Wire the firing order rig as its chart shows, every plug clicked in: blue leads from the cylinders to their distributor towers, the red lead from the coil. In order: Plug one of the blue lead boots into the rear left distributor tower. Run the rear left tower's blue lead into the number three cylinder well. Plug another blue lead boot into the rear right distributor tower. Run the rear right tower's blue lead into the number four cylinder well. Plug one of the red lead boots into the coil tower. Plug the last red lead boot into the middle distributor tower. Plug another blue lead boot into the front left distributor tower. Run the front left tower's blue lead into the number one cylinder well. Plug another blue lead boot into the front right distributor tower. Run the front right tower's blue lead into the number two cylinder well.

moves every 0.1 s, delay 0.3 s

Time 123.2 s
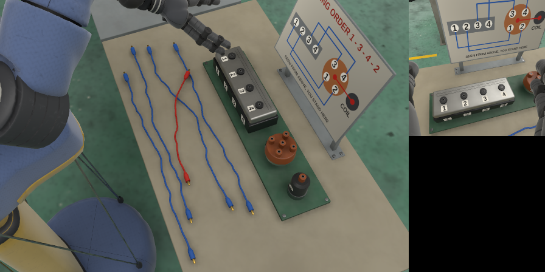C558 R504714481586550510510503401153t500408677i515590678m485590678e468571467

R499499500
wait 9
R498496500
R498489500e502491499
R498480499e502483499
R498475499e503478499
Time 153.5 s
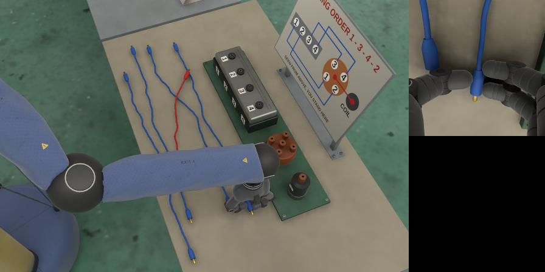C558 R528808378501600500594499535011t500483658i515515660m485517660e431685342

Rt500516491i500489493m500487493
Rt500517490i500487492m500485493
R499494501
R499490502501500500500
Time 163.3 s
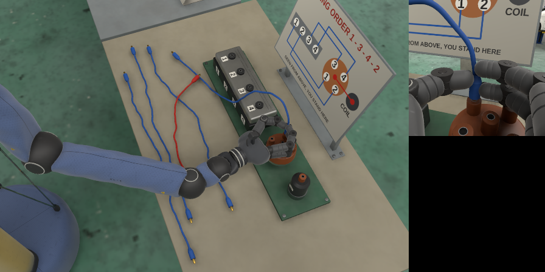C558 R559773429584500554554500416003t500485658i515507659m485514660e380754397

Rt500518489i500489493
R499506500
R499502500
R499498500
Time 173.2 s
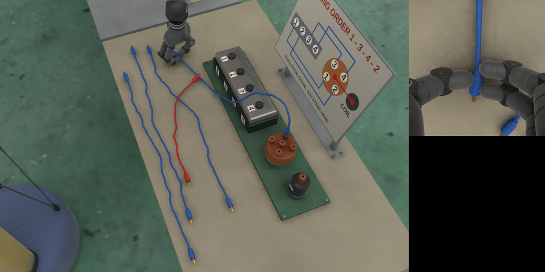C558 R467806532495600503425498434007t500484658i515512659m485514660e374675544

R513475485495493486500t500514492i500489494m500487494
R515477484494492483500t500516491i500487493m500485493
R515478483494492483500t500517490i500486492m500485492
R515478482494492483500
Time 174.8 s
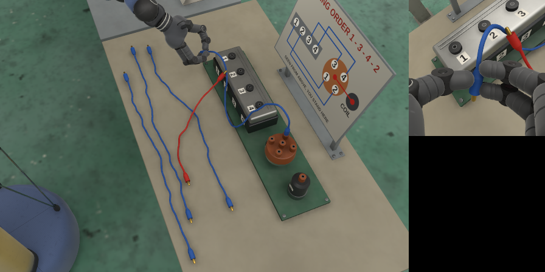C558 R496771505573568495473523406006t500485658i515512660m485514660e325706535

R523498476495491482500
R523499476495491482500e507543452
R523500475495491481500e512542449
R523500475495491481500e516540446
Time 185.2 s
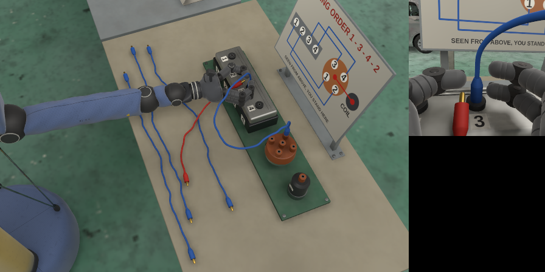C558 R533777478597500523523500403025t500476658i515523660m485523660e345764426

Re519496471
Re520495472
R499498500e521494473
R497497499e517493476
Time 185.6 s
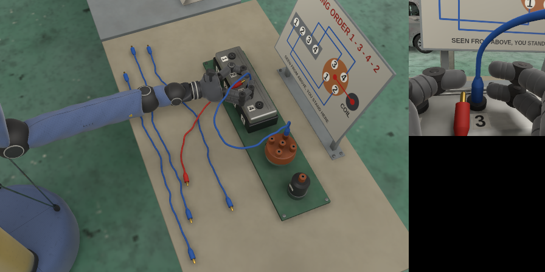C558 R533777478597500523523500403025t500476658i515523660m485523660e350764412

R493496498e509495482
R487494497e499498486
R478494495
R469494492
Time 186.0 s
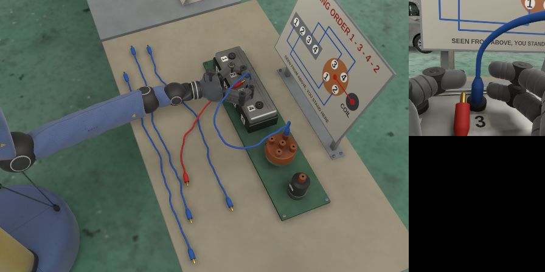C558 R533777478597500523523500403025t500476658i515523660m485523660e357761400

R460493490
R454492489499499500500
R452492488496498500500e466497473
R454491487492498501500e473493465
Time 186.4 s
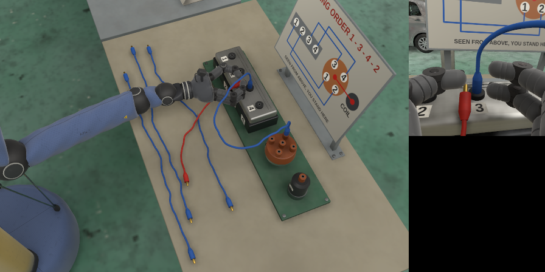C558 R526775477597501523523500403025t500476658i515523660m485523660e351761394

R458490487489497502500e488486452
R464490486487496503500e496482448
R471490481485495504500e503478445
R476492475483495505500e505476446
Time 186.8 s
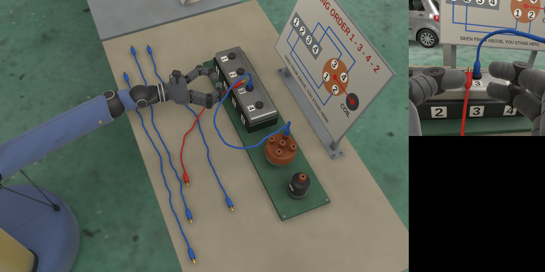C558 R504771471597504524524494403025t500476658i515523660m485523660e335760382

R483494467482495505500e506474447
R490496461482495505500e507471448
R494497458482495505500e509467448
R495497456482495505500e510464449
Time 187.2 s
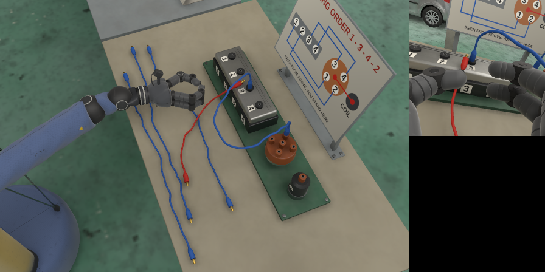C558 R490768463595516528531475408025t500476658i515523660m485523660e334751359

R495498455482495505500e511462450
R495498457483494506500
R496497459484494507500
R497497463485493507500e517455457
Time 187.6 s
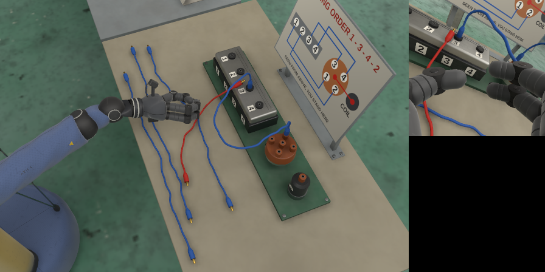C558 R487768445591530528540454421025t500476658i515523660m485523660e336737337

R497500467486491509500e511463467
R498502470487490511500e506473477
R498504473488490512500e507480484
R498506474489489512500e512483488
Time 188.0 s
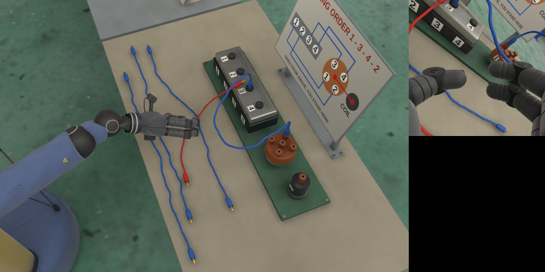C558 R485767426585545527552441438025t500476658i515523660m485523660e340719317

R498508474490489512500e517486492
R499509474489489513500e522490495
R499510475489489513500e527494500
R499510475489489513500e530497503
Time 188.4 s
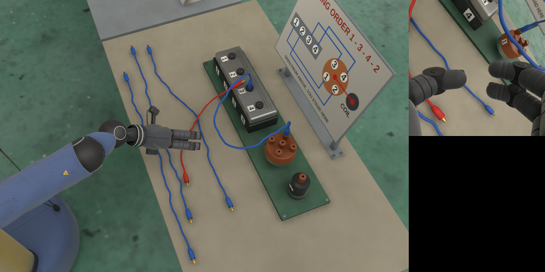C558 R484770414572563529569441458025t500476658i515523660m485523660e341710309

R499510476489489514500e533500506
R499509477489490514500e536502509
R499510476489490513500e538502510
R499510477489489513500e543491504
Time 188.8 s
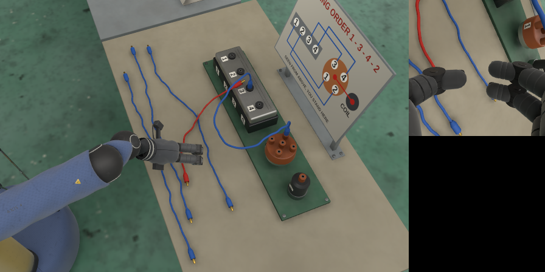C558 R483775401555579529584449479025t500476658i515523660m485523660e348708308

R499510477488489513500e549476497
R499510476488489513500e551469496
R498511477489490513500
R498511478489490513500
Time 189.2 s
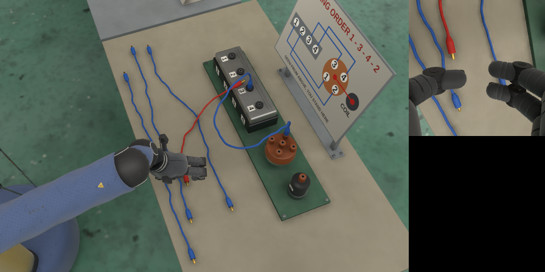C558 R482780390535591523593464500025t500476658i515523660m485523660e361707311

R498514481489490512500e551464501
R499516484491491510500e547463501
R499517487493494508500e535477505
R499516492495496505500e522495509
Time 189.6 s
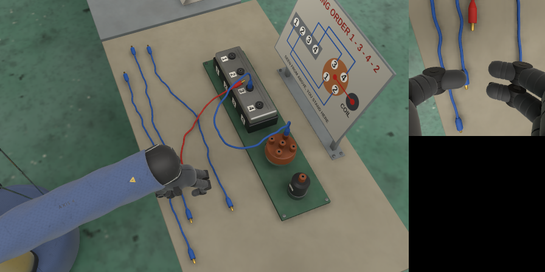C558 R481785378515598511597483520025t500476658i515523660m485523660e379695309

R499513496
R498509499499499501500
R498504501
hold
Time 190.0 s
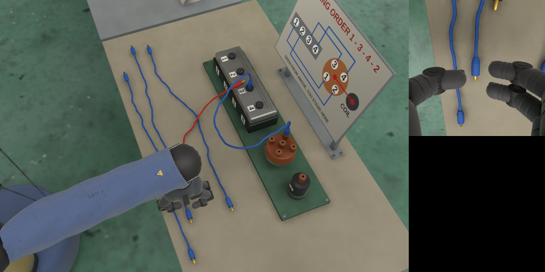C558 R480793372503600502595497531025t500476658i515523660m485523660e392685309

hold
hold
hold
hold
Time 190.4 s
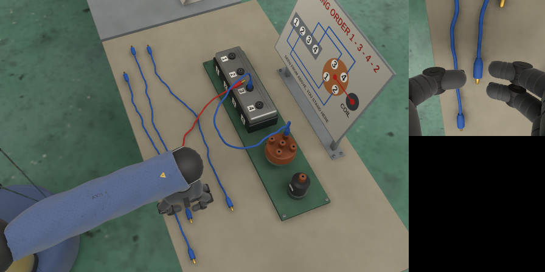C558 R480796371502600501595498532025t500476658i515523660m485523660e393686310

R500500503
hold
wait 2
R499503500m500499500
R500508500t500504499i500497499m500497499
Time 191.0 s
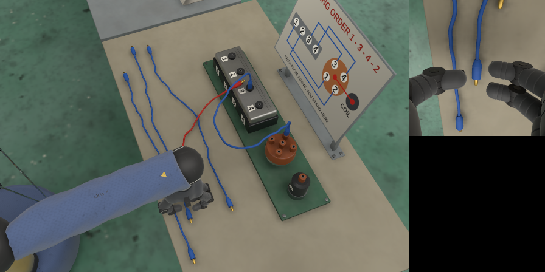C558 R480797372502600501595498532025t500476658i515523660m485523660e393686311

R500514501t500501499i500499499m500499499
R499518501499499500500t500505498i500496499m500496499
R499518500t500501500i500499500m500499500
R500515501t500503499i500497499m500497499
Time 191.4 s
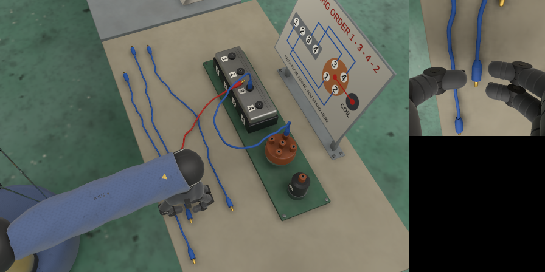C558 R480799372502600501595498531024t500476658i515522660m485522660e393687311

R499511501t500498501i500501501m500501501
R499506501t500498501
hold
Rt500497502
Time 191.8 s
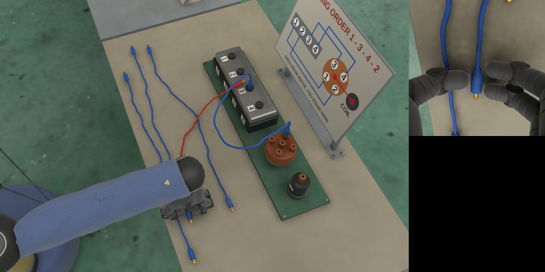C558 R481808372501600500595499532017t500480657i515519659m485520659e393691313

hold
hold
Rt500504501i500495500m500495500
hold
Rt500504501m500495500
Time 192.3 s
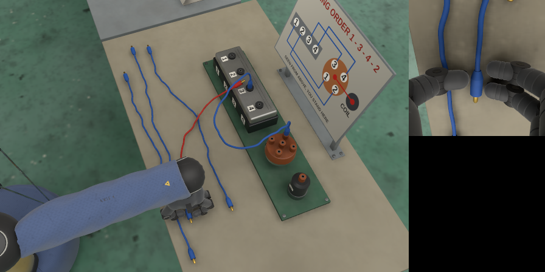C558 R481808372501600500595499532020t500479657i515521660m485521660e394691314

Rt500499500i500495500m500495500
R500501501i500495500m500499500
Rm500501500
Ri500495501
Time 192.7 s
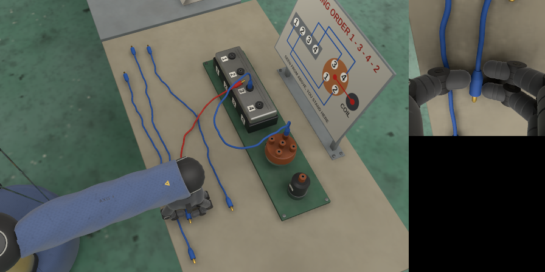C558 R480808371501600500595499532013t500481659i515516660m485517660e394691314

Ri500499500
Rt500507498i500496498m500494498
Rt500513494i500491495m500488495
Rt500518490i500487492m500485492
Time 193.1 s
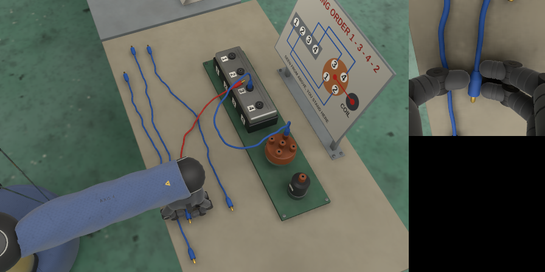C558 R481808372501600500595499532012t500480658i515512660m485516660e394691314

Ri500487492m500486492
R500498501t500517491i500487492
R500494501m500486493
R501488502502501499500
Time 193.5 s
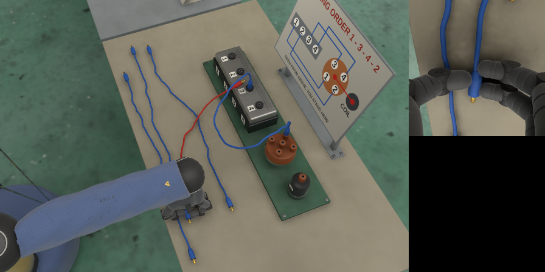C558 R480808371501600500595499532007t500482657i515510659m485513659e394691314

R503481503504502498500i500486492
R508476505507504497500
R513473507510506497500
R517473509513508497500
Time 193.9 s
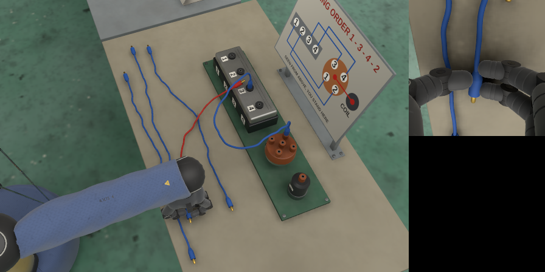C558 R481806372502600501595498532006t500484657i515511660m485514660e393691313

R520474511515509496500
R522476512516510495500
R522477512516510494500
R523477513517510494500
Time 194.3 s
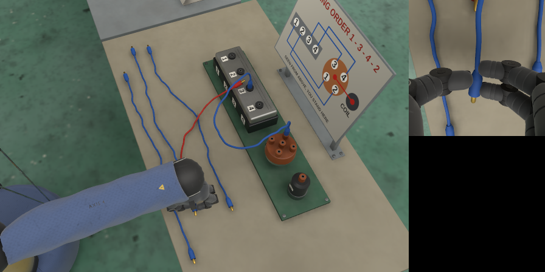C558 R486797374506599512597491525006t500484657i515511660m485514660e389691311

R522478513517510495500
R523479513516510495500
R523479513516509494500e490526514
R523479513517510494500
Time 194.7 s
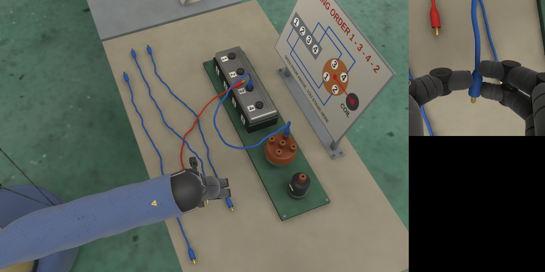C558 R498786381518592535598479504006t500484657i515511660m485514660e382697311

R523479514517510494500
R524479514516510494500
R524479514516510494500
R523481515517510495500
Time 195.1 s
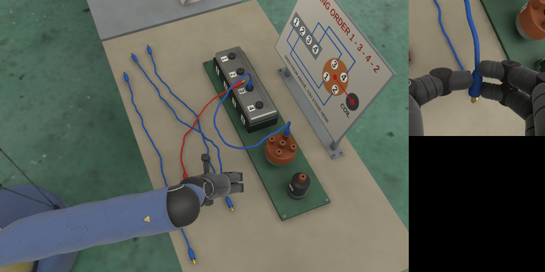C558 R508777386531579553595474484006t500484657i515511660m485514660e377707316

R524484515517510495500
R526488516516510494500
R527492517516511494500
R528495518516511494500
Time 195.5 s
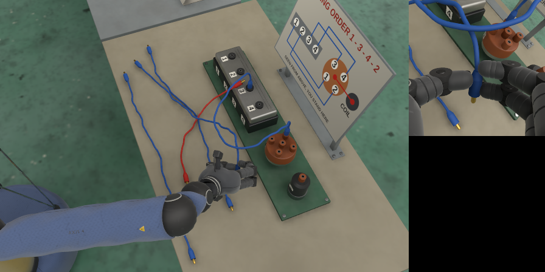C558 R520768393545562564589473464006t500484657i515511660m485514660e374718324

R529498518516510494500
R529500518517510494500
R529500518517511494500
R529499519516511495500
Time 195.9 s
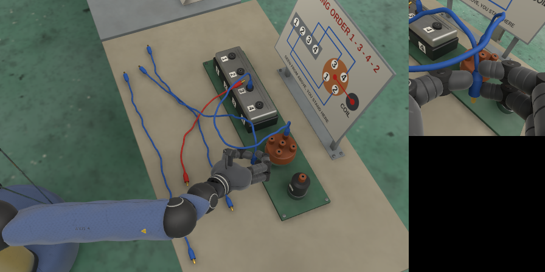C558 R533764399559542569580478445006t500484657i515511660m485514660e373730337

R530499520516511495500
R529500520515510495500
R528503519513509495500
R525506517509507496500
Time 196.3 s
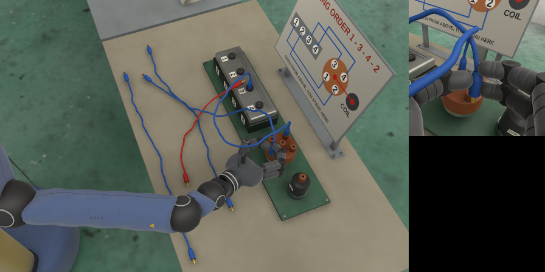C558 R546764407571520567570488429006t500484657i515511660m485514660e375741356

R521508516506505498500
R514507513504503499500
R509505508
R504503505500501500500
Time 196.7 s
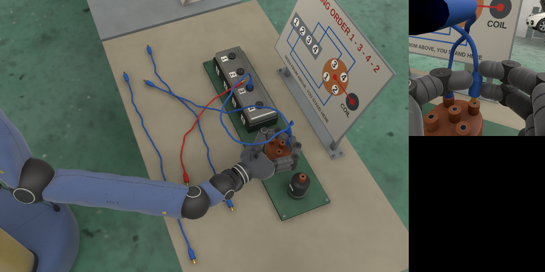C558 R559765414580503560560498420006t500484657i515511660m485514660e382747374

hold
hold
hold
hold
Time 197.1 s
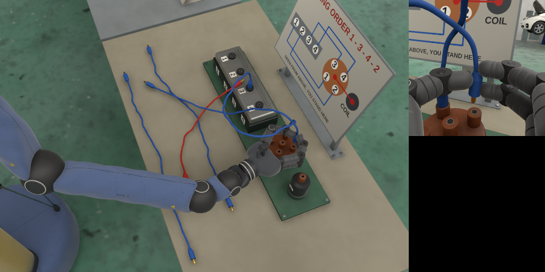C558 R564768418581500558558500419006t500484657i515511660m485514660e386747379

hold
hold
R499498500
hold
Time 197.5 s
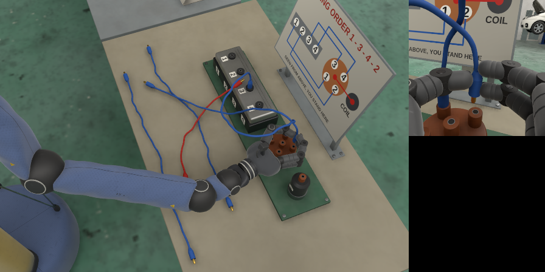C558 R564769418581500558558500419006t500484657i515511660m485514660e386747379

hold
hold
hold
hold
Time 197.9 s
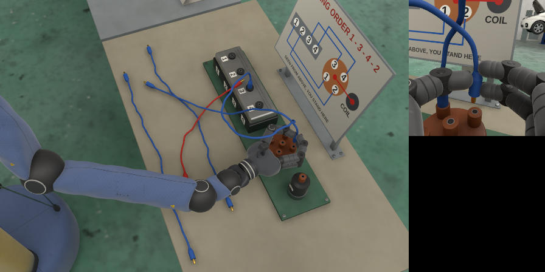C558 R564769418581500558558500419006t500484657i515511660m485514660e386747379

hold
R498501499499500499500
R496504498497500498500
R495505497497500497500
R496505498497500497500
R500505501498500498500
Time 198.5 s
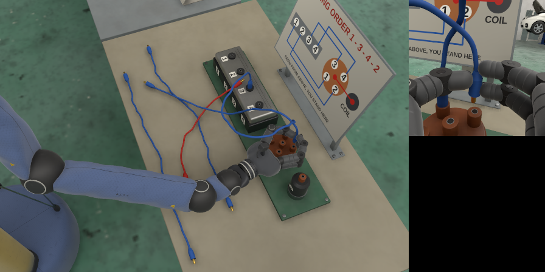C558 R564769417581500558558499419006t500484657i515511660m485514660e386747379

R503505504
R502503504
R500502502
R499503501
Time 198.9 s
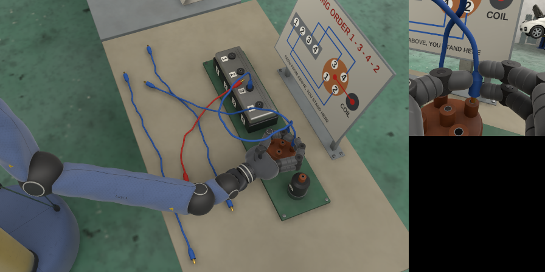C558 R563771416581499558558494419006t500484657i515511660m485514660e386747378

R499505501
R499505500
hold
hold
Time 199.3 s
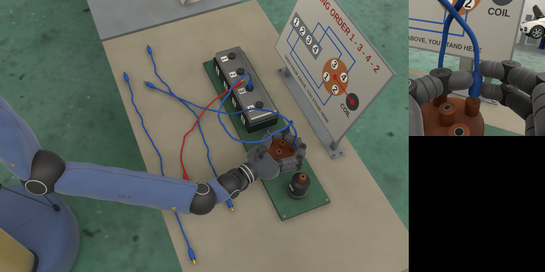C558 R564773417581499558558494419006t500484657i515511660m485514660e387746378

hold
hold
hold
Rt500516491m500485492
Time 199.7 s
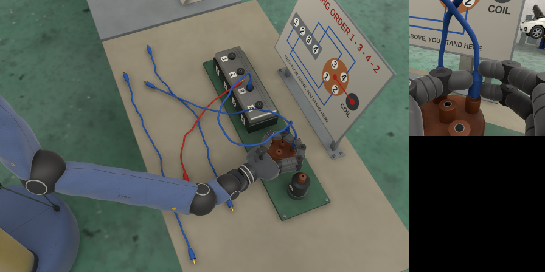C558 R564774417581499558558494419006t500484657i515511660m485514660e387746378

Rt500514493i500488493m500487493
Rt500507497i500496497m500494497
Rt500500501i500504499m500501499
Rt500498501i500506500m500503500
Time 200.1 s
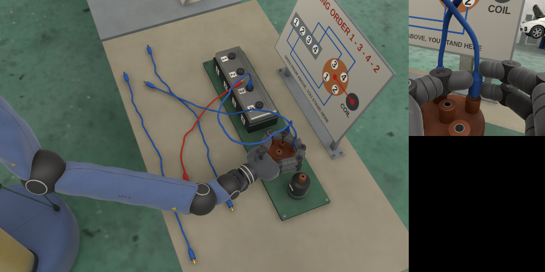C558 R564775417581499558558494419006t500484657i515511660m485514660e387746378

Rt500498501i500506500m500503500
Rt500498501m500502500
R499495500502500501500i500501500
R499491499504500503500t500500501i500499500m500499500
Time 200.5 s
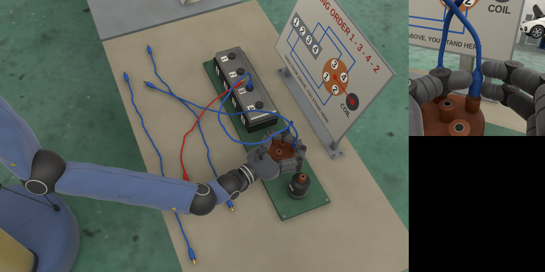C558 R564775417581499558558494419011t500482658i515515660m485516660e387746378

R499491500504500504500t500501500i500495500m500495500
Ri500495500
R499498500i500495500m500495500
Ri500495500m500500499
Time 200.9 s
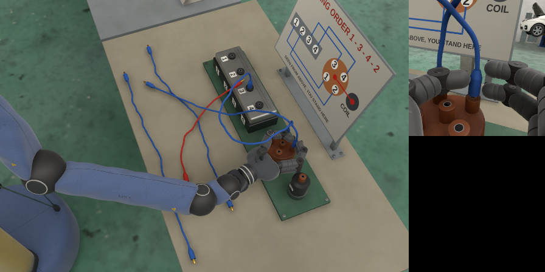C558 R564774417581499558558498419015t500480659i515518660m485518660e387747379

Ri500495500m500501499
Ri500495500
Rt500505497i500498498m500495498
Rt500512493i500493495m500489495
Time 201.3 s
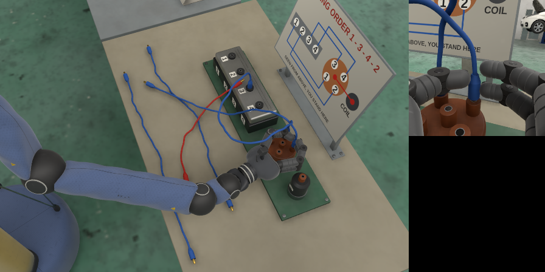C558 R564773417581500558558500419011t500480659i515512660m485514661e387747379

Rt500518489i500489492m500484492
Rt500518489i500488492m500484492
R499500500t500517490i500489493
R499502500
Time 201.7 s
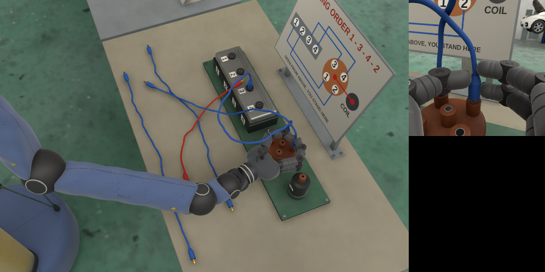C558 R564773417581500558558500419007t500482658i515509659m485514660e387747379

R499504500
R500507500i500489494
R500510500
R499511500
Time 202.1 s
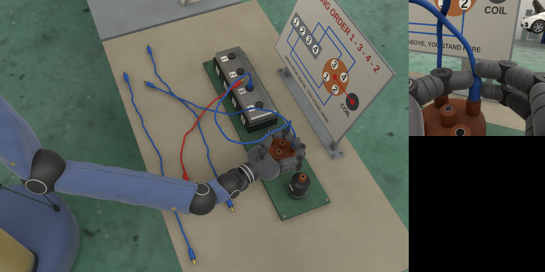C558 R564773417581500558558500419004t500484657i515507658m485514660e387747379

R499511500
hold
R499504500
R499499500
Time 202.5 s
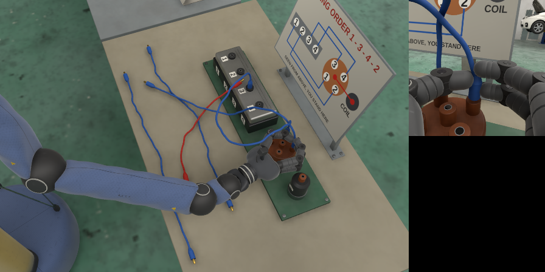C558 R564774417581500558558500419003t500484657i515505658m485514660e388746379

R499497500
hold
hold
hold
